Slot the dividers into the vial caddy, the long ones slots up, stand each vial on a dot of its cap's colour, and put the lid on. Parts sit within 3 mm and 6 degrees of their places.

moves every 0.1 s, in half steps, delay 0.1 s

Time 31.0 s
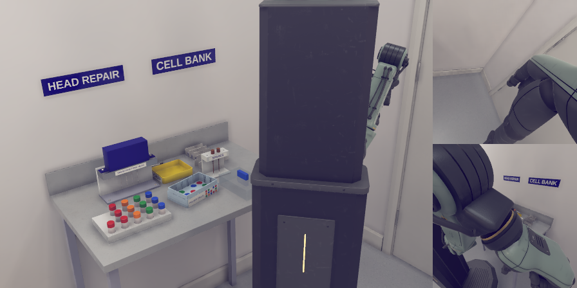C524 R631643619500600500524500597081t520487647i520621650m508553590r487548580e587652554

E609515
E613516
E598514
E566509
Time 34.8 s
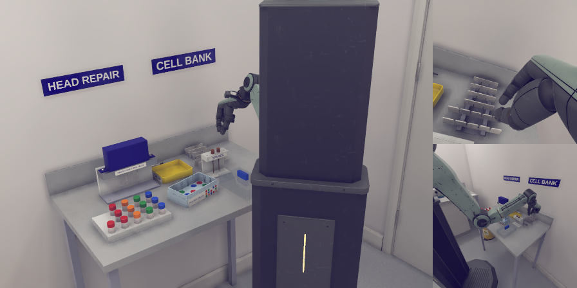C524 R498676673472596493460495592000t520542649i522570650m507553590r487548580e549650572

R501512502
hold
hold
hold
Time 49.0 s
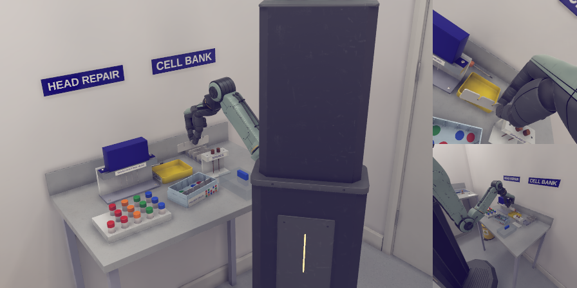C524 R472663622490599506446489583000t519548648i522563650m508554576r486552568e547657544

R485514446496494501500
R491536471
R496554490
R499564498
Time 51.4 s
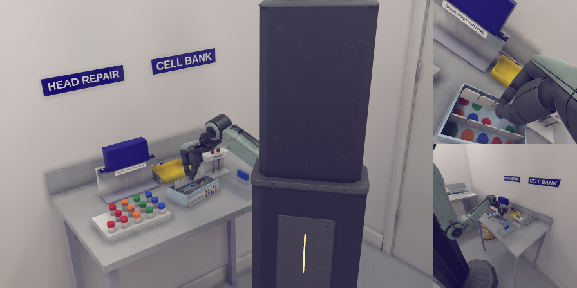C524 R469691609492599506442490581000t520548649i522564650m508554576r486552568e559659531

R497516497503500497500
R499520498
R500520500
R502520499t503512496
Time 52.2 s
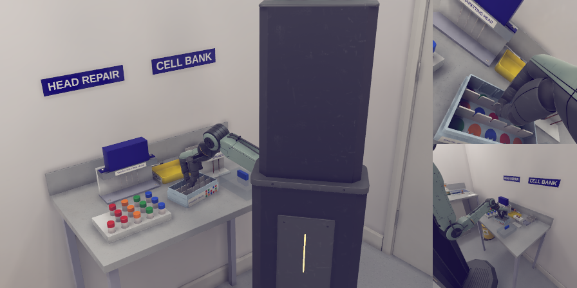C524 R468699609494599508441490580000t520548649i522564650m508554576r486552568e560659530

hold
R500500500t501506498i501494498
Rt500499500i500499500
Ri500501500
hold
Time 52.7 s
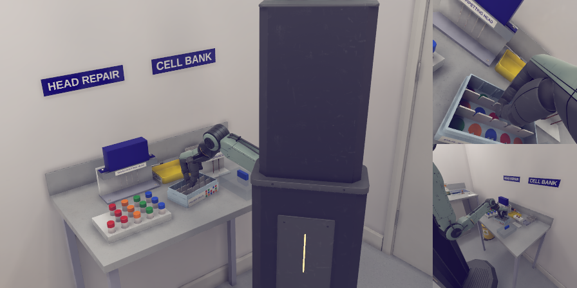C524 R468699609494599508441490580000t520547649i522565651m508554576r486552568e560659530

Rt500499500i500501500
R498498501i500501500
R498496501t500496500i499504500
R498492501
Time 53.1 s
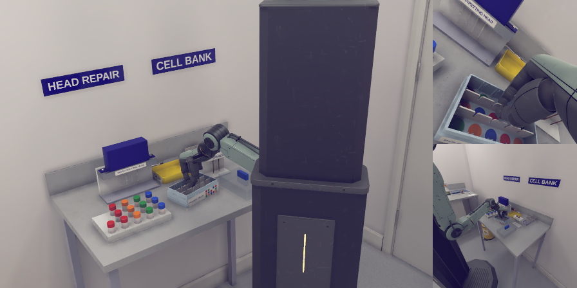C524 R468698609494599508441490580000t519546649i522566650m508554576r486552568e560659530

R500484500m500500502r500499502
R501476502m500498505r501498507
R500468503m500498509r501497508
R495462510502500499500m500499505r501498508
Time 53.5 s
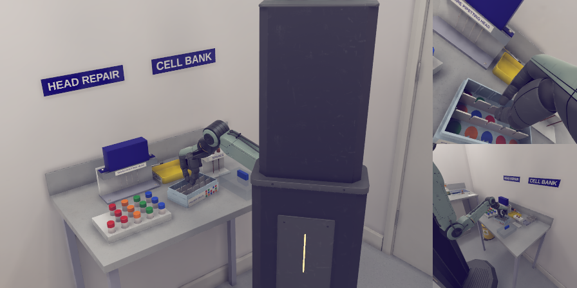C524 R468694609494599509441490580000t519543649i521570651m508553579r486550572e559659530

R485474532502502496500m500500503r500499505
R476488558503504495500m500500503r500500504
R468498586505508493500
R464500605508508493500
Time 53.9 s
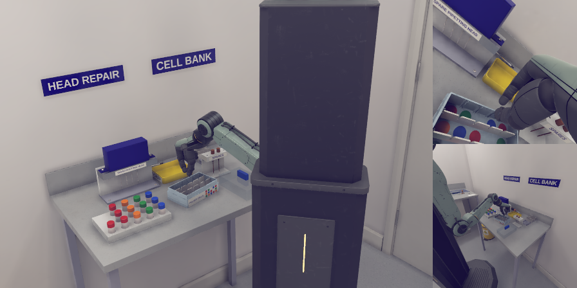C524 R465690619497599511443490581000t519543649i521570651m508552585r487549579e552659536

R470500616509508492500m500500503
R486498615511510491500
R506498611511510491500
R522500608511510491500m500500501
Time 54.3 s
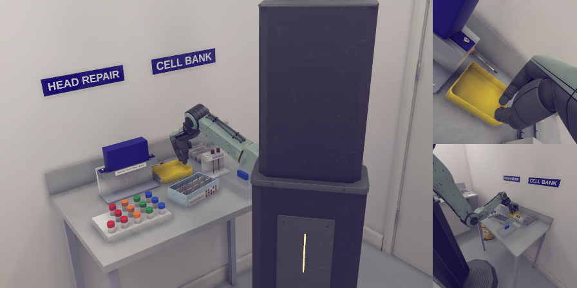C524 R460690644505599516448489585000t519543649i521570651m508552589r487549580e538655551

R543500605509510492500
R561500601509508492500
R569500591510508494500
R568502579510508494500
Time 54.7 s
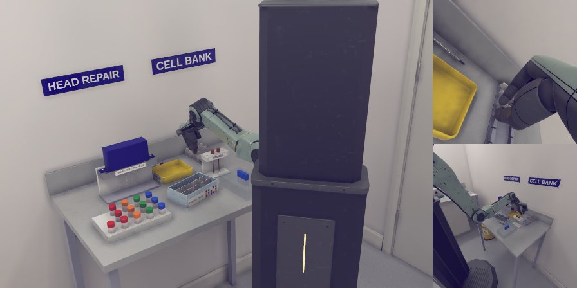C524 R470690667513597521453487587000t519543649i521570651m508552589r487549580e534651562

R554514556508506493500
R534524534505504496500
R517526514
R505522503
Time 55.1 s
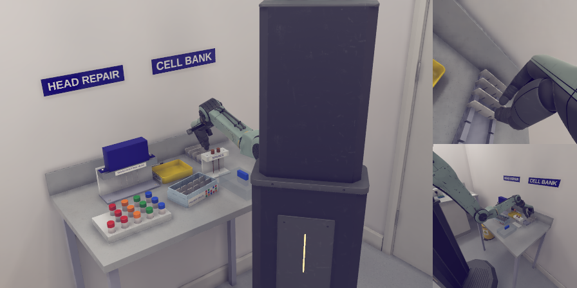C524 R481693678517596524456485589000t519543649i521570651m508552589r487549580e535649567

R502512499
hold
R500500500
hold
R500502500
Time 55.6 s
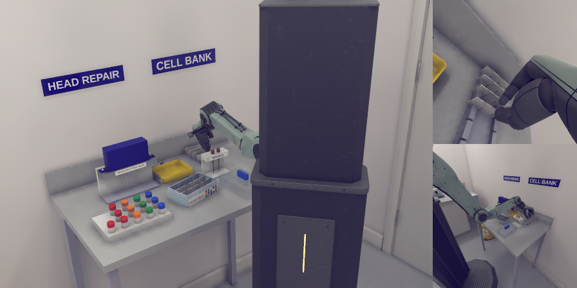C524 R481695678517595525456485588000t519543649i521570651m508552589r487549580e535649567

R500504500
R500508500
R500518500
R500526500
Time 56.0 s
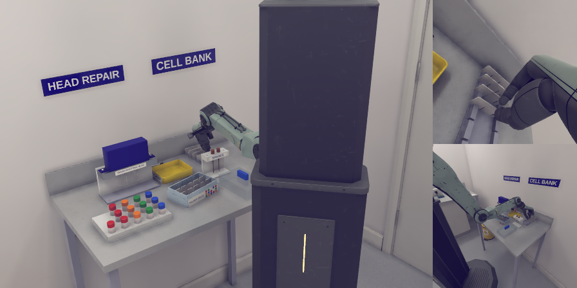C524 R481697678517595525456485588000t519543649i521570651m508552589r487549580e535649567

R500522500
R500512500
hold
hold
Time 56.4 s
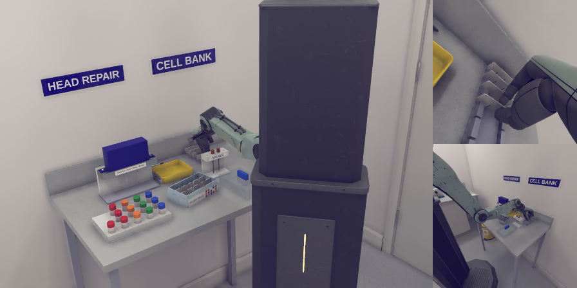C524 R481701679517595525456485588000t519543649i521570651m508552589r487549580e535649567

hold
R500502500t500504500i501495500
R500504500t500505500i501494500
Rt500505500i501493500
Rt500505500
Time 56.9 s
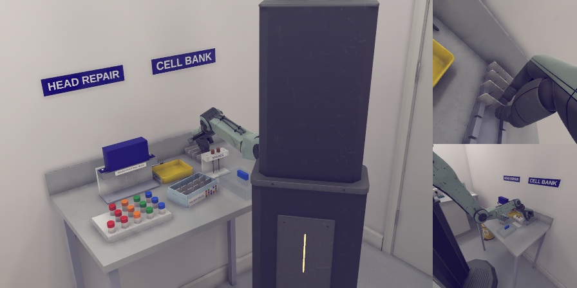C524 R481701678517595525456485588000t520546649i522566651m508552589r487549580e535649567

Rt500503499i500495498
R502500499t501508497i501492497m500500497r500500497
R503500497t501513494i502488495m500500496r500500496
R505500493t502515495i502490496
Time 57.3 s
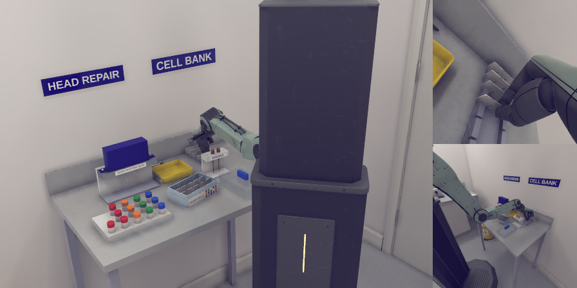C524 R481701678517595525456484588000t519545649i523561650m508552588r487549578e535649567

R506500492m500500496r500500497
R505500493t501514496i501492497m500500496r500500497
Rm500500496r500500497
R502500499m500500496r500500497
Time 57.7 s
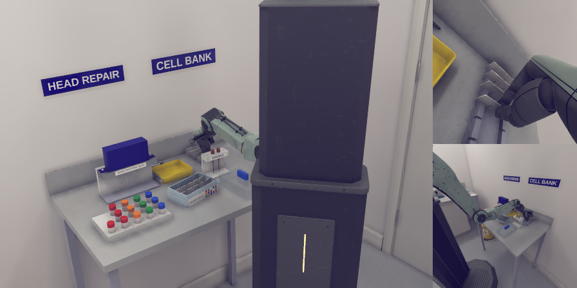C524 R482701677517595525456484588000t519545649i523560650m508552583r487549574e536650566

Rt502514495m500500496r500501497
hold
Rm500501497r500501497
R502500496
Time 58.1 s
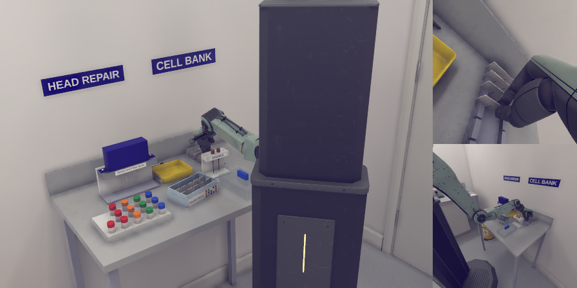C524 R482701677517595525456485588000t519545649i523560650m508552578r487550571e536650565

R505500493
R508500488i501493497m500501499r499501498
R511500482
R511500485
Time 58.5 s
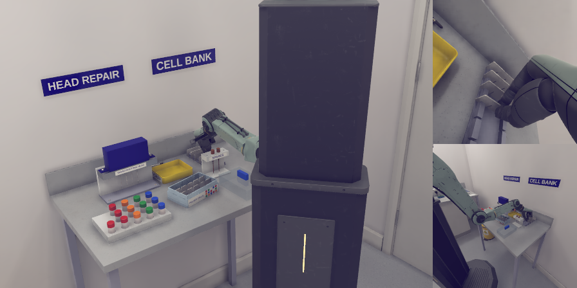C524 R483701675517595525456484588000t520545649i523560650m508554576r486551568e537651564

R508500491
hold
hold
R498500501
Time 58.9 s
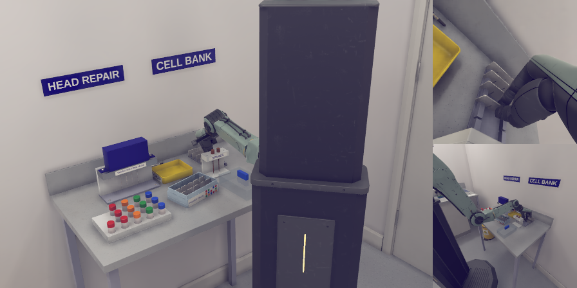C524 R485701673517595525456484588000t519545649i523560650m508554576r486551567e539652562

hold
R498494501
R498484501
R498468501
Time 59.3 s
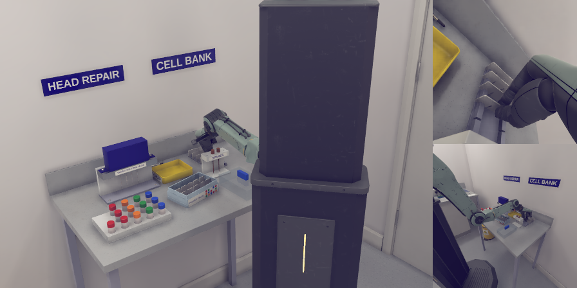C524 R484700674517595525456485588000t519545649i523560650m508554576r486551567e539652562

R500452500
R495446497500498500500
R488446492500492500500
R469456479499480498500
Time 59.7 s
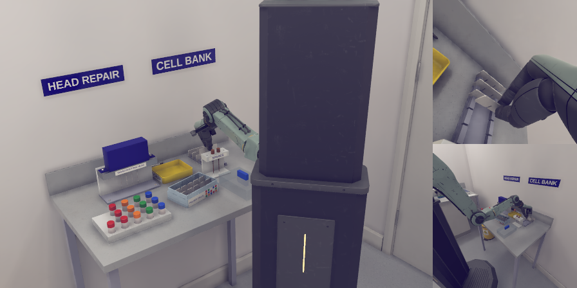C524 R483690673516595525455484588000t519545649i523560650m508554576r486551567e538652562

R449470465497466500500
R433484453497454500500
R425496444496446501500
R428500438494440500500
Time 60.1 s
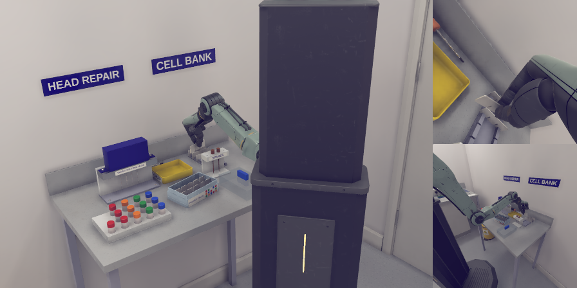C524 R471684665509596528432486572000t519545649i523560650m508554576r486551567e538652562

R438500437494438500500t503515495i501494497r500501500
R454500437494438502500
R472502434494440502500
R491502431494440502500
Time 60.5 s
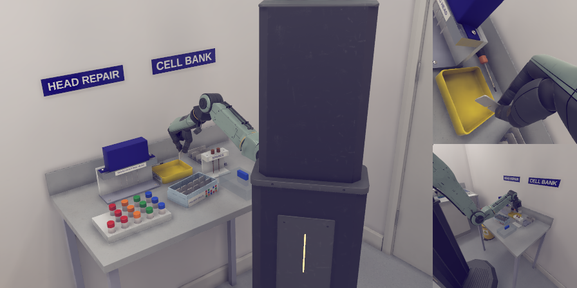C524 R458684651497596526407488534000t520545649i523560650m508554576r486552567e537652561

R508500430493438501500
R526500430493438501500
R542502429493438501500
R559502428493438501500
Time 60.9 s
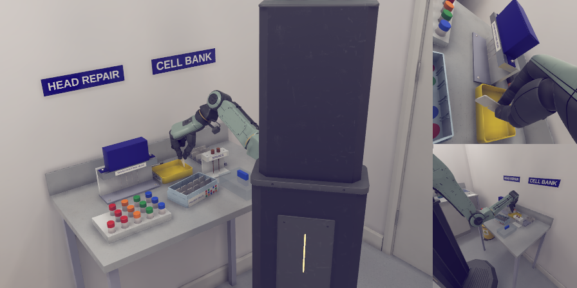C524 R460684635486597519401488488000t520545649i523560650m508554576r486552567e540653561

R568502428492440499500
R567502434493446498500
R561502445494456500500
R544502462494470500500
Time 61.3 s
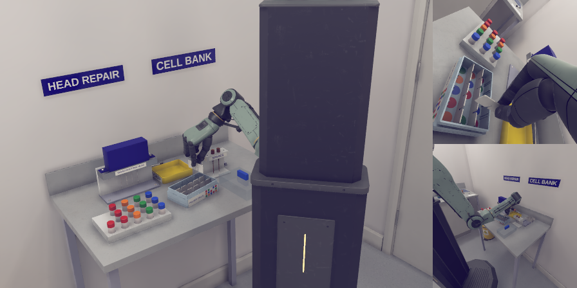C524 R474684619479597509415487449000t520545649i523560650m508554576r486552567e545654560

R526502481496482498500
R512508492497492497500
R503512497
R500510500
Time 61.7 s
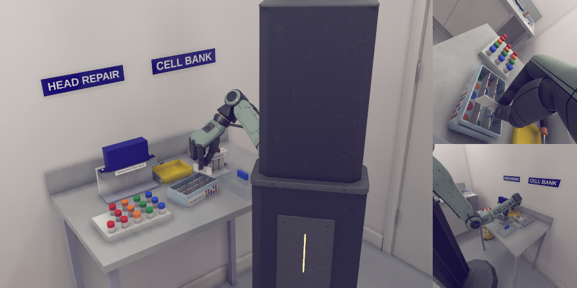C524 R479685615479598505422486440000t520545649i523560650m508554576r486552567e546654559

R500504500499500498500
hold
hold
R497506497505502496500
R495512497508504493500
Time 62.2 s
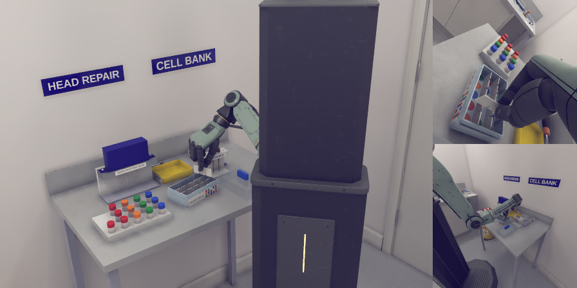C524 R479686615479598504422486440000t520545649i523560650m508554576r486552567e546654559

R495514497
R499514498
R500514500
R498510501
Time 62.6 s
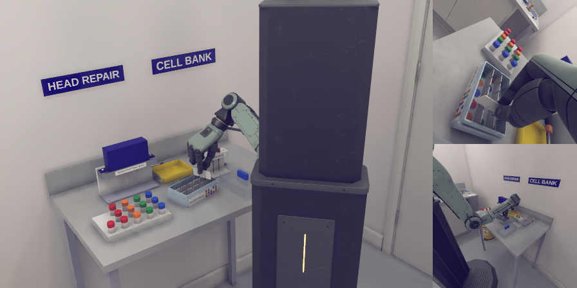C524 R478689614482598508420491441000t520545649i523560650m508554576r486552567e546655557

R497506503
R497502503
R500504500505500503500
R503506497509500508500t503516495i501495498
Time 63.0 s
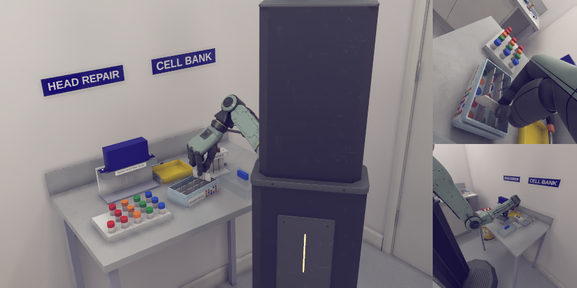C524 R477691615482598508420490441000t520545649i523560650m508554576r486552567e546655557

R506510495509500511500
R506512495508500509500
R503516497
R502520499501500502500
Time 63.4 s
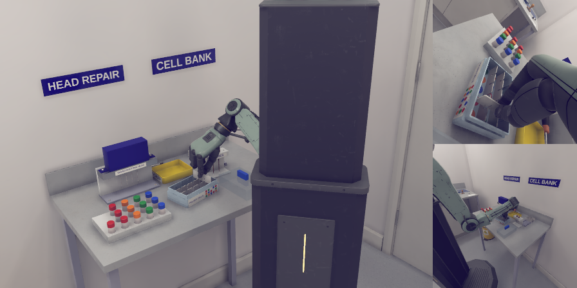C524 R478693614476596514421489440000t520546649i523561650m508554576r486552567e549656552

R502522499
R500520500
R500516500
R502510499
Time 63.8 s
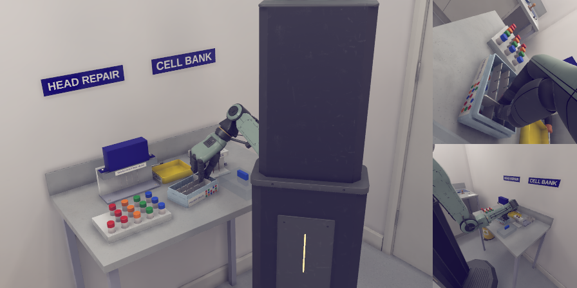C524 R478697614475596515421489440000t520546649i523561650m508554576r486552567e549656551

R502506499
hold
hold
Rt503512496i501495498
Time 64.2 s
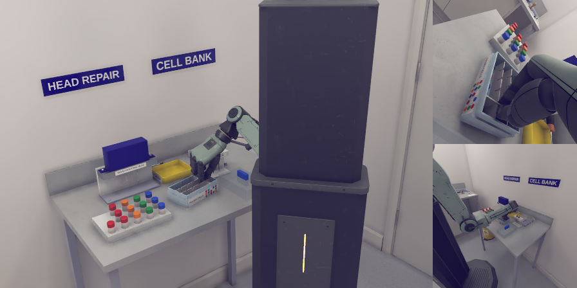C524 R478699614475596515421489440000t520546649i523561650m508554576r486552567e549656551

R500498500t501504499i500498500
Rt500499500i500501500
hold
Rt500499500i500501501
R500498500i499502501
R500496500t500498499i499504501
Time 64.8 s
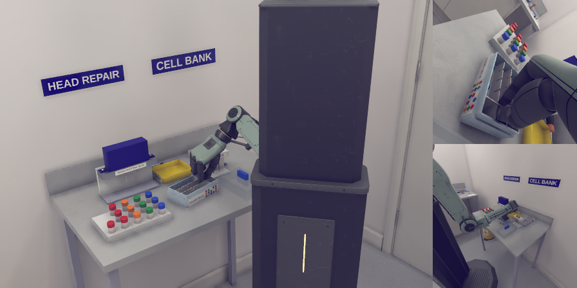C524 R478698614476596515421489440000t519543649i523562650m508554576r486552567e549656551

R500492500t501494500i499509501m500499504r500498503
R499486498t500495500i499508500m500500507r501497507
R500478500t500498500i499505499m500500507r501497508
R498468501500502500500t500501500m500501505r501498508
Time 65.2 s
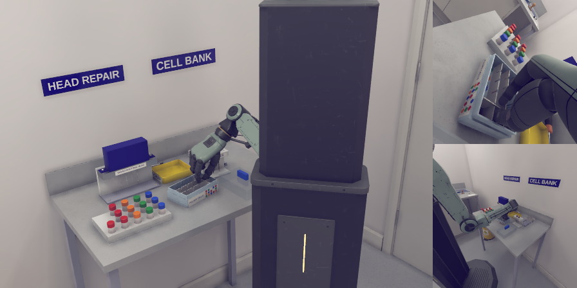C524 R478696614476596515421489440004t520538649i522570651m508554581r486549572e549656551

R494462505500504500500t500502500r500500506
R479474518500514500500t500503500m500500503r500500504
R462490533501526502500
R442498553501540502500i500499500m500500502
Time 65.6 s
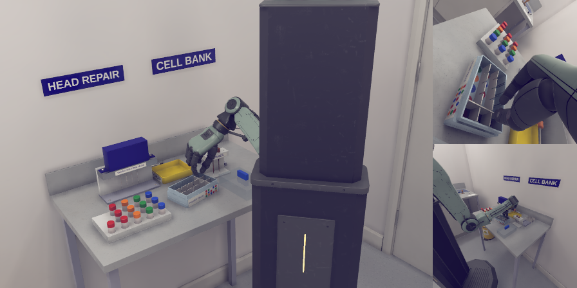C524 R475690617477596517416489446002t520541649i521571650m508554585r487548579e548656553

R429500567500550503500m500500502
R428498576500558503500
R436498579503562503500m500498503
R450498580504562505500
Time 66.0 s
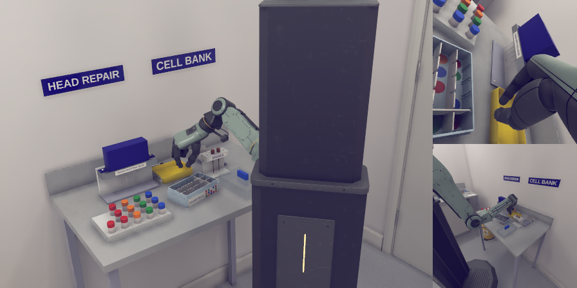C524 R460690632485596524402489483001t520542649i521570650m508554588r487548579e543654557

R466500580503562503500
R484498580503562503500
R503500577504562502500
R526500578504562502500
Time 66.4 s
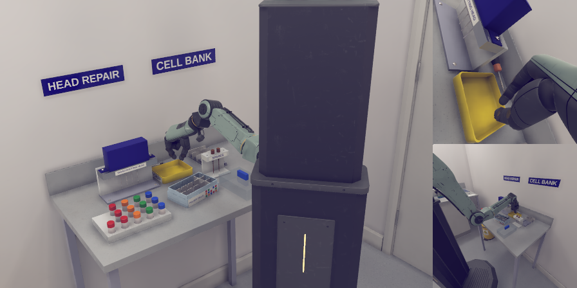C524 R455690650496596529405488529000t520542649i521570650m508552590r487548579e538652560

R543498577503562503500
R558498577503562503500
R570500577504562502500
R576502572503556500500
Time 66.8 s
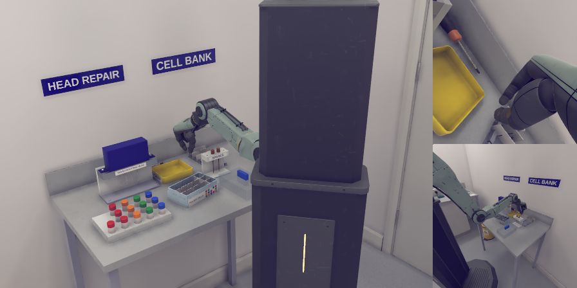C524 R465690667508596528428486568000t520542649i521570650m508552590r487548579e535651563

R572502562503550500500
R554512544503536500500
R535524525502522499500
R518526511
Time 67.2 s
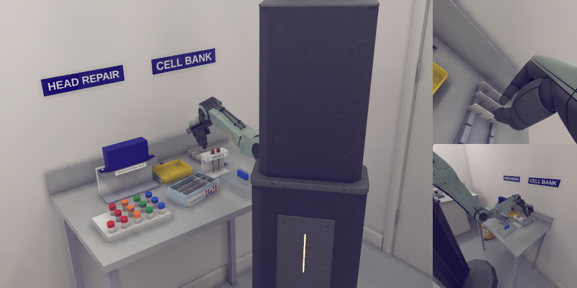C524 R479692678516595525454485587000t520542649i521570650m508552590r487548579e535649568

R505520503
R503512500
hold
hold
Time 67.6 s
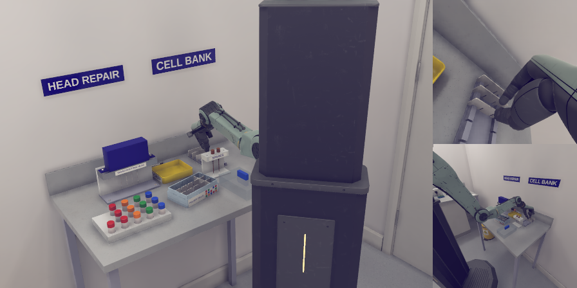C524 R480695679517595525456485588000t520542649i521570650m508552590r487548579e535649568

hold
R499504498
R499510496500498500500
R500518497
R502524499
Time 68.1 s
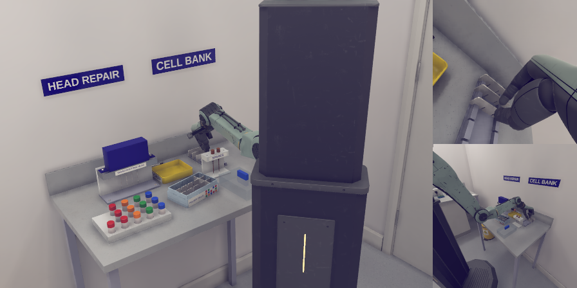C524 R480697679517595525455485588000t520542649i521570650m508552590r487548579e535649568

R500520500
R500514500
hold
hold
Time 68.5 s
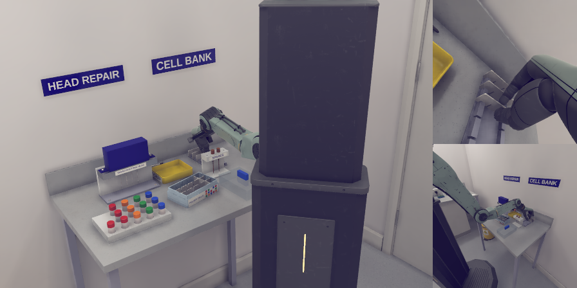C524 R480701679517595525455485588000t520542649i521570650m508552590r487548579e535649568

hold
Rt500504500i501497500
R500502500t500505500i501495500
Rt500505500
Rt500505500i500495500
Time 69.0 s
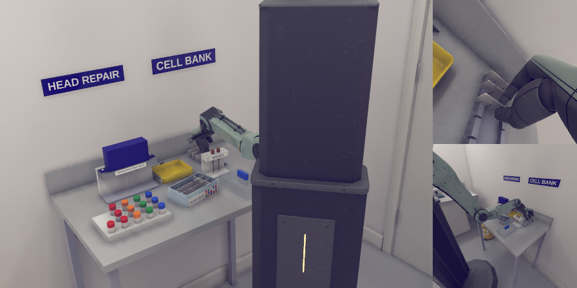C524 R480701679517595525455485588000t520545649i522567650m508552590r487548579e535649567

Rt500502499i500498499
Rt500506497i501493497m500500498r500500498
R500494500t501511495i502489495m500499496r500500496
R500484500t501512496i502488496
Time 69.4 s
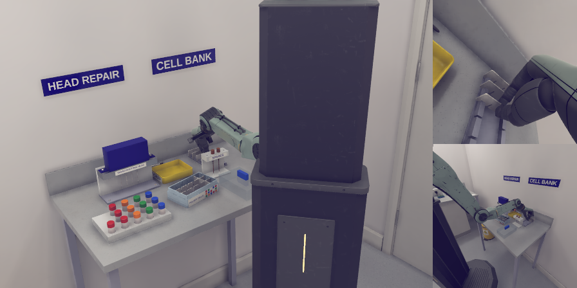C524 R480701679517595525455484588000t520547649i522565650m508552590r487548579e535649567

R500468500i502489496m500500496r500500496
R500454497m500500496r500500497
R496446495500498500500m500500496r500500497
R492448491500492500500m500500496r500501497
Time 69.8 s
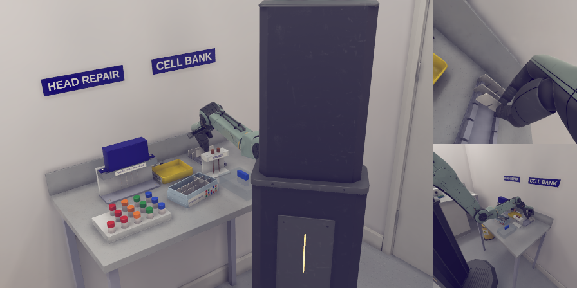C524 R480694679517595526455484588000t520548648i522563650m508552584r487548574e535649567

R482456476497480500500
R469470458497468500500m500500496r500501497
R456484440497454500500
R451494428496444501500m500501497r500501497
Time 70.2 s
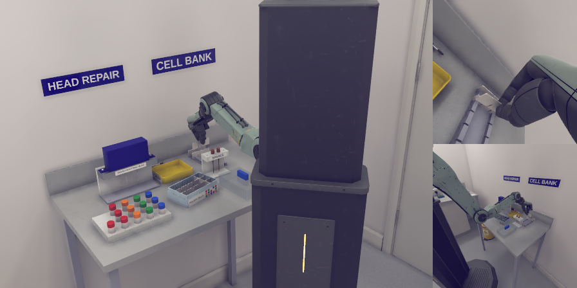C524 R476685674513595527442485580000t520548648i522564650m508552580r487549571e536650566

R455500423494440500500
R460502421494440500500
R469502421494440502500m500501498r499502499
R479500420494440502500
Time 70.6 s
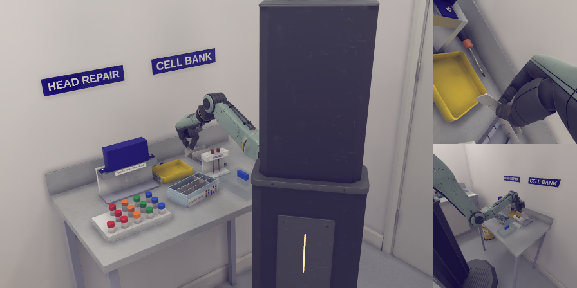C524 R465684657502596528413488549000t520548648i522564650m508553577r487550568e539652561

R492500420493438501500
R500502418493438501500
R512500419493438501500
R523502417493440501500
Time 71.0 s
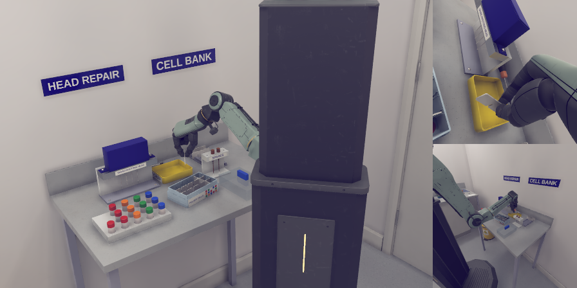C524 R462684639489597523401488505000t520548648i522564650m508554575r486552567e542654558

R530502416493440501500
R537502418493440498500
R538500428493446498500
R534500439493456498500
